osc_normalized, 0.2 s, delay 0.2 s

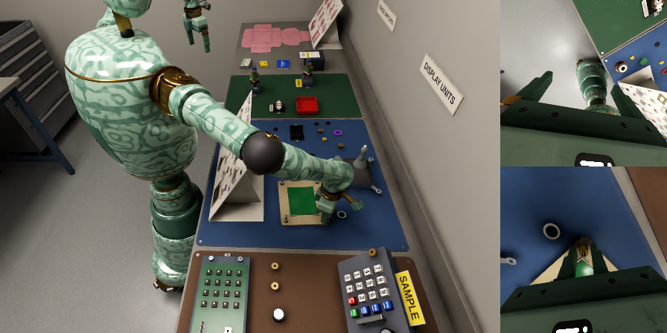R 275 -618 35, 0 0 -100, -95 -31 0, 25. L 391 205 337, 0 0 -100, 0 -100 0, 110. Base. Camera -249 -892 848, 43 55 -71, 75 -66 -5

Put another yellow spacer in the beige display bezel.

[0.027, 0.029, 0.144, 0.000, 0.000, 0.000, 0.54, 0.000, 0.000, 0.000, 0.000, 0.000, 0.000, -1.00, 0.000, 0.000, 0.000]
